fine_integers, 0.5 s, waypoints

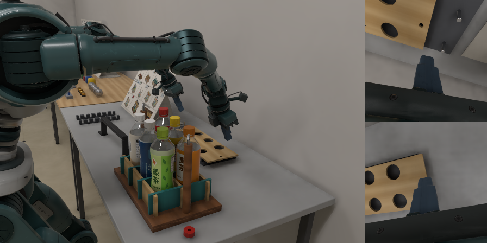R 643 -49 859, 40 12 -91, 1 -99 -12, 0. L 643 318 858, 40 -11 -91, 0 99 -12, 0. Base. Camera 37 -857 1262, 44 83 -33, 89 -46 2
64294,-4936,85872,-29549,165,-6165,0,64346,31794,85835,-412,27216,-1653,0,0,0,0

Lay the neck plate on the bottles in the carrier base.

64270,-5197,78978,-29543,162,-6203,22,64311,31961,79028,-413,27191,-1630,8,-21,-11,3
